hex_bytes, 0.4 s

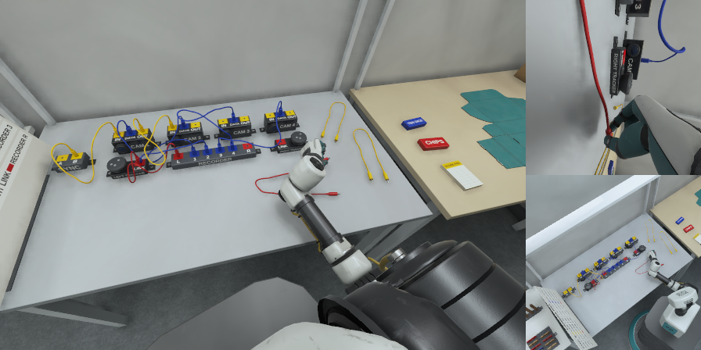R 220 587 513, 74 59 33, -41 0 91, 0, tips 15 37 124, 16 59 125, 7 45 63, -10 43 56, -22 42 51. Base. Head -29 50. Camera 1403, 2 80 60, 100 -3 0

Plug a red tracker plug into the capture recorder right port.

71C7FE5DA8059D484AFFF800800800800800800800800800800800800800800800800800800800800
